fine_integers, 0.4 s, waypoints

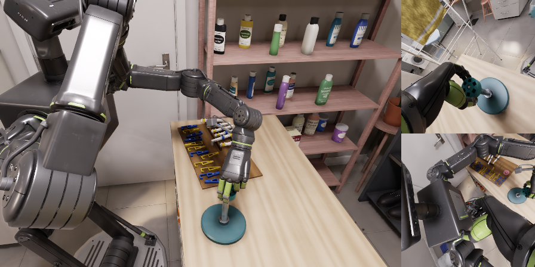R 172 -92 528, -82 1 -57, 42 68 -60, 49, tips 15 15 124, 21 79 125, 4 79 125, -12 80 122, -27 82 110. L 511 -71 175, 1 0 -100, 23 97 0, 50, tips 15 -13 124, 23 -78 125, 6 -78 125, -10 -42 56, -22 -42 51. Base. Camera 487 -596 759, -9 80 -59, 99 13 2
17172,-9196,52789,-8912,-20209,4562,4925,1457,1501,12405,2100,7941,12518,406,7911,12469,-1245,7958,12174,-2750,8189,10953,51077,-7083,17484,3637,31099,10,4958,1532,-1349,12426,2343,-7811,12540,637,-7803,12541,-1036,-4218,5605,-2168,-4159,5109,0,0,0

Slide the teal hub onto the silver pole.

17176,-9212,52784,-8916,-20209,4572,4956,1462,1474,12408,2097,7965,12505,403,7921,12483,-1247,7943,12172,-2733,8181,10967,51035,-7064,15553,3635,31100,-2,3481,1613,-2841,12232,2264,-6992,12450,612,-6991,12304,-1058,-4242,5567,-2124,-4157,5111,2,3,3
